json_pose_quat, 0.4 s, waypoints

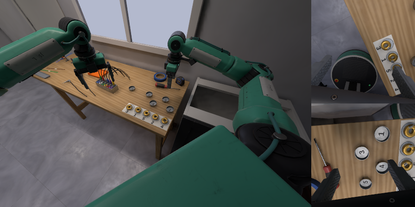R 523 -360 180, -1 1 -100, -66 75 1, 87. L 614 -1 242, 0 0 -100, 0 -100 0, 110. Camera 124 -40 553, 58 -32 -75, -48 -88 0
{"right": {"position": [0.523, -0.360, 0.180], "rotation": [0.001, 0.353, -0.935, -0.005], "gripper": 0.087}, "left": {"position": [0.614, -0.001, 0.242], "rotation": [0.001, -1.000, 0.000, 0.001], "gripper": 0.110}}

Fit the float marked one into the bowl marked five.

{"right": {"position": [0.527, -0.294, 0.163], "rotation": [0.003, 0.478, -0.878, -0.006], "gripper": 0.020}, "left": {"position": [0.615, 0.000, 0.241], "rotation": [0.000, -1.000, 0.000, 0.000]}}
